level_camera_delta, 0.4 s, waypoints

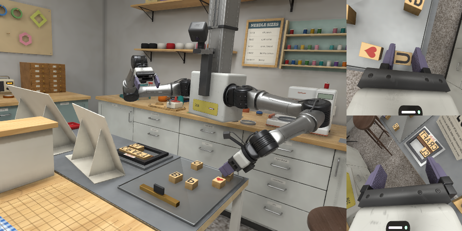R -120 103 1221, 38 63 -68, -90 8 -43, 94. L 224 368 844, -57 73 36, 53 0 85, 41. Base. Camera 409, 1 20 98, 100 -6 0

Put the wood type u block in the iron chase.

R500500500 L498473502500499500489 B500499500
